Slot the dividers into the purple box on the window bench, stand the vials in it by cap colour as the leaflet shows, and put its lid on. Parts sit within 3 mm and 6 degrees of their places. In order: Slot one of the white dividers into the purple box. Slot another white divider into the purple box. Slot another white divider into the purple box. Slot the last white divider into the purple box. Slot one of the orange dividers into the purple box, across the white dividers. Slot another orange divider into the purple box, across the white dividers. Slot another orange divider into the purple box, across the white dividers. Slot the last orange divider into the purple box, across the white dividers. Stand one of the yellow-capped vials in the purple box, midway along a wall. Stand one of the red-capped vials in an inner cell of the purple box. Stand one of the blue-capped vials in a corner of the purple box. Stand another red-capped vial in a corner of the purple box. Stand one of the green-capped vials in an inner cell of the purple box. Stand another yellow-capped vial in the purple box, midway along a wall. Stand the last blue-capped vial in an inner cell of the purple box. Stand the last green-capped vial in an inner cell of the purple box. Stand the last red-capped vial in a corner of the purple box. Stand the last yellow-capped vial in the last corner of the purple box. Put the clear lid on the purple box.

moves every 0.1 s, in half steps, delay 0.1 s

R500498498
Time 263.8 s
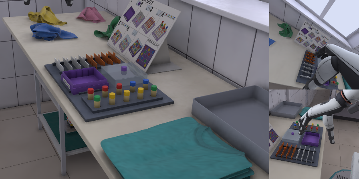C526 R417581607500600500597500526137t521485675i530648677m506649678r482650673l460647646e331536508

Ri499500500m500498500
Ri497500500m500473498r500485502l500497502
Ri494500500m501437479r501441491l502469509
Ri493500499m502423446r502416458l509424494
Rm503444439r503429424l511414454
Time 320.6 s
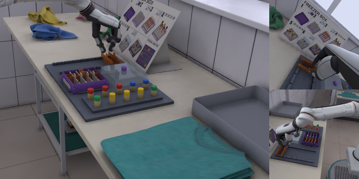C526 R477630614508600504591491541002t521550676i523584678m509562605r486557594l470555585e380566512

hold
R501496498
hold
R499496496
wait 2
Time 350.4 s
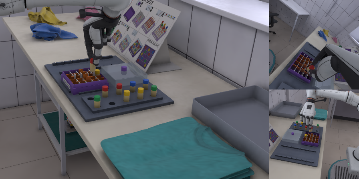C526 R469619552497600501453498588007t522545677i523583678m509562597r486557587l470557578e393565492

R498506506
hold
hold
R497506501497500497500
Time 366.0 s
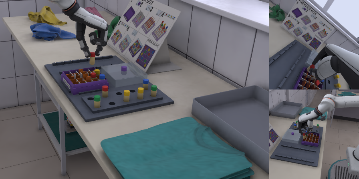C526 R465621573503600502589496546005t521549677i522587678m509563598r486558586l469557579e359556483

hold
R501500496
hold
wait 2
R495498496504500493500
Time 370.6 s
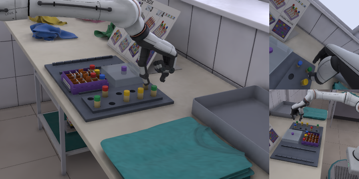C526 R526630533503600502589497545025t521534677i522599678m509562605r486557593l470555584e396566489

R497496501
hold
R497502501t501505500i500497500
R498510499t501507500i500494500
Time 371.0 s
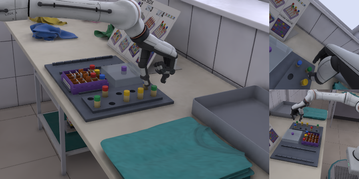C526 R526630534503600502589496545025t521534677i522599678m509562605r486557593l470555584e396566489

R498516499t500507500
R498518499t500506500i500494500
R498516499t500505500i500494500
R496512499t500505500i500494500
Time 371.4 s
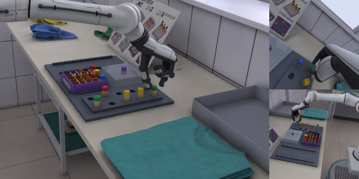C526 R526633534503600502589496545013t522543677i522593678m509561605r486557593l470555584e396566489

R498508499t500505500i500494500
R498502499t499505500i500494500
R498502499t499505500i500493500
Rt500502499i500497499
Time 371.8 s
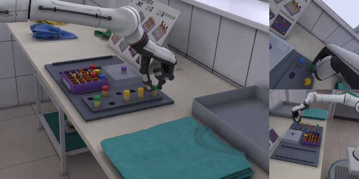C526 R526635534504600502589496545005t521547677i522586679m509562605r486557593l470555584e396566489

Rt501504498i501496498m500500497r500501497l500500498
Rm500500496r500500496l501500496
Rm500500495r500500496
Ri500497499m500500495r500501496l501501497
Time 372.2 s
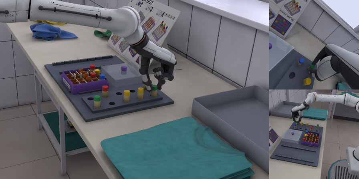C526 R526635534504600502589496545005t521547677i523585678m509562602r486557590l470556582e396566489

hold
Rm500500497r500501497l500501498
R498496499
hold
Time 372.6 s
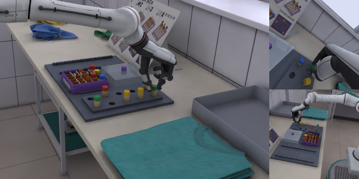C526 R526635534504600502589496545005t521547677i522585678m509562598r486558587l470557579e396566489

hold
hold
R498478499
R496456499
R496432501
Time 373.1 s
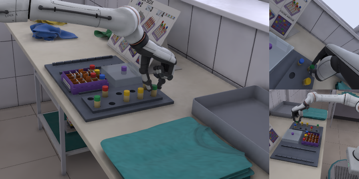C526 R526633534504600502589496545005t521547676i522585678m509562598r486558586l470557578e395566489

R490424503
R465434516
R437454529
R417478539
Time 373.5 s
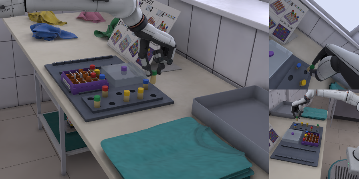C526 R520619536504600502589495545005t521547676i522585678m509562598r486558586l470557578e389563489

R409492543
R406498546
R406498546499502502500
R405500544
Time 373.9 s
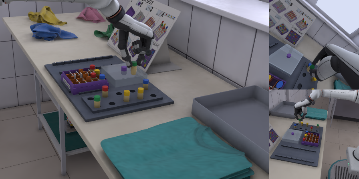C526 R504617545505600502589495545005t521547676i522585678m509562598r486558586l470557578e377559488

R405498544
R405498544
R407498544
R409500545
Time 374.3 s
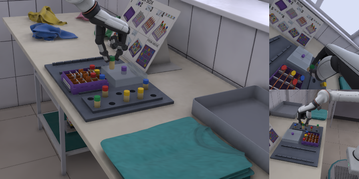C526 R483617554505600502590495544005t521547676i522585678m509562598r486558586l470557578e363556484

R414502540
R432514532
R455522521
R478518509
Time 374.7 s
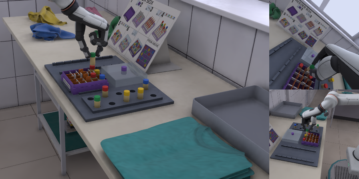C526 R466618563505600502590495544005t522547676i522585678m509562598r486558586l470557578e354555479

R493506502
hold
hold
hold
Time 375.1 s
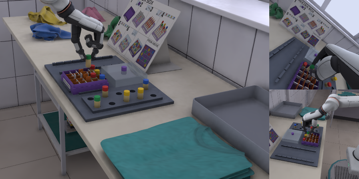C526 R463621565504600502590496544005t522547676i522585678m509562598r486558586l470557578e353555478

hold
hold
R501498498
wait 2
R499506496503500499500
R498512493506500496500
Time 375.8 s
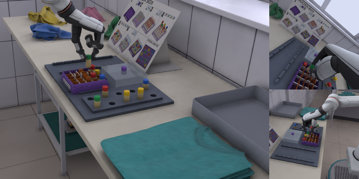C526 R463621565504600502590496544005t522547676i522585678m509562598r486558586l470557578e353555478

R496518492
R497518497
R500522500
R501524498
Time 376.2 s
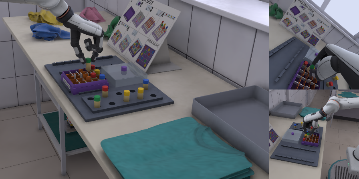C526 R463625564505600505589493544005t522547676i522585678m509562598r486558586l470557578e352555477

R499528497
R499528497
R498526499
R500520500t501503499i500498499
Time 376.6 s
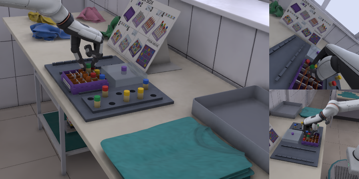C526 R463631564505600504589493544005t522547676i522585678m509562598r486558586l470557578e352555477

R501516498t500501500i500499500
R501510498t500499500i500501500
R499504497t500499500i500501500
Rt500498500i500502500
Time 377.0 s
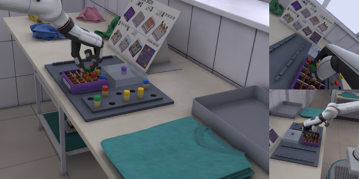C526 R463634564505600504589493544006t522547677i522586678m509562597r486558586l470557578e353555478

Rt500497500i500503500
Rt500497500i499504500
Rm500500502r500500502l500500501
Rl500499502
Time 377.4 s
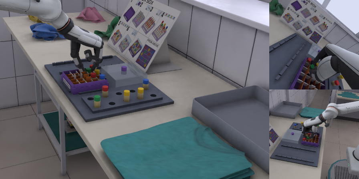C526 R463635564505600505589493544011t522544677i522589678m509562597r486558586l470557578e353555478

Rt500499500m500500503r500500503l500500502
Rm500499504r500500503l500500502
R501494498t500497500i500502500m500499505r500500503l501499503
R501474496t500492500i500507500m499500503r500500503l501499504
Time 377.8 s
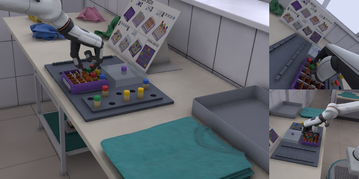C526 R463635564505600504589493544013t521543677i522591678m509561602r486558590l469557581e353555478

R507452492t500492500i500508500m499501503r500500503l501500502
R532448475i500506500l500500501
R559460457499498502500l500500501
R581478441t500499500r500499501
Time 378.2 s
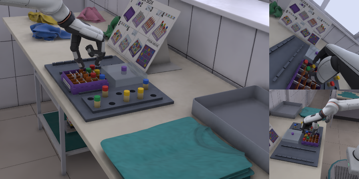C526 R466627562506600505589493544024t521535677i522598678m508562605r486558593l470556584e352555478

R590492436
R590500434498500499500i499500500m501500500
R590500434
R590498434498500499500
